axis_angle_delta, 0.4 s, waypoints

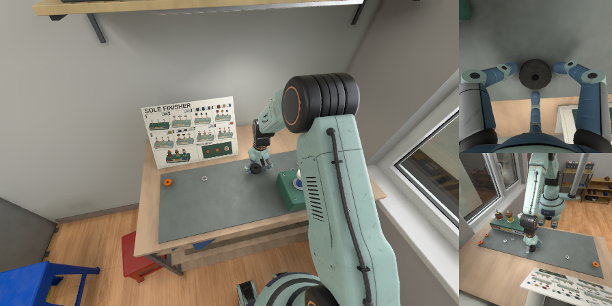R 516 -37 832, 0 0 -100, 56 83 0, 67, tips 0 -42 144, 36 21 144, -36 21 144. Base. Camera 48 194 1534, 63 -13 -76, -21 -98 0

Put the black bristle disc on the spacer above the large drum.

position: 0.0 0.0 -1.2; rotation: -0.11 -0.99 -0.08 0.1; gripper: 6.0; thumb: 0.0 0.3 -0.2; index: -0.3 -0.2 -0.3; middle: 0.3 -0.2 -0.2
